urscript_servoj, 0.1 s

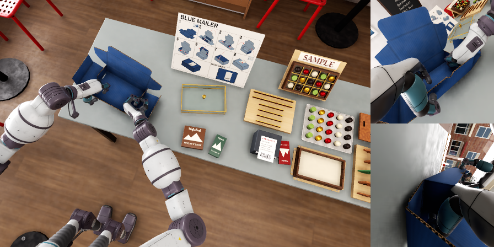R joints 45 38 -52 99 22 -17 -53, 773 -77 845, 93 -2 -37, 2 100 -1, 0, tips 27 44 135, 28 64 136, 9 56 78. L joints 41 25 -29 110 26 -74 7, 701 97 899, 14 3 -99, -87 48 -11, 19, tips 25 -30 132, 26 -83 136, 9 -54 93. Torso joints 519. Base. Camera 377 -411 1936, 29 6 -96, 29 -96 2
servoj([0.7852, 0.6581, -0.9062, 1.7198, 0.3800, -0.3020, -0.9240]) # right
rq_move(255) # right
set_thumb([0.027, 0.044, 0.135]) # right
set_index([0.028, 0.064, 0.136]) # right
set_middle([0.009, 0.056, 0.078]) # right
servoj([0.7136, 0.4437, -0.5019, 1.9264, 0.4516, -1.2941, 0.1150]) # left
rq_move(215) # left
set_thumb([0.025, -0.030, 0.132]) # left
set_index([0.026, -0.083, 0.136]) # left
set_middle([0.009, -0.054, 0.093]) # left
set_torso([0.519])
set_base([0.000, 0.000, 0.0000])

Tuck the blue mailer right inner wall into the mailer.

servoj([0.7660, 0.6538, -0.9010, 1.7068, 0.3543, -0.2515, -0.9449]) # right
set_thumb([0.026, 0.062, 0.125]) # right
set_index([0.031, 0.051, 0.127]) # right
servoj([0.7953, 0.5283, -0.5323, 1.8410, 0.7332, -1.1870, -0.2089]) # left
rq_move(218) # left
set_thumb([0.023, -0.031, 0.133]) # left
set_middle([0.009, -0.054, 0.092]) # left
set_base([0.000, 0.000, -0.0005])
